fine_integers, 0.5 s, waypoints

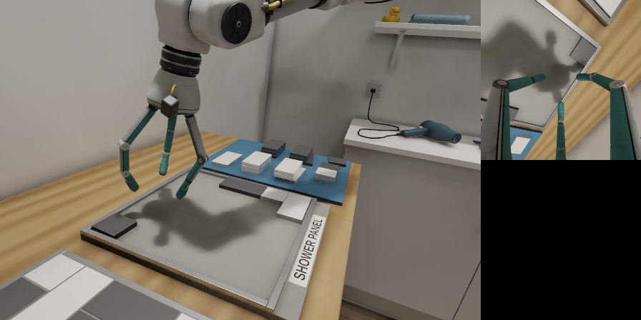R 661 -146 67, 19 -1 -98, 98 -4 19, 76, tips 0 -45 200, 38 22 200, -38 22 200. Base. Camera 373 253 303, 30 -88 -36, -93 -35 8
66141,-14646,6663,21600,20750,2063,7569,0,-4474,20002,3845,2170,19956,-3798,2190,19962,0,0,0

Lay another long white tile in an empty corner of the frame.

59979,-36273,6923,22529,21330,514,7648,0,-4445,20000,3879,2180,19959,-3847,2250,19965,-2,9,-1
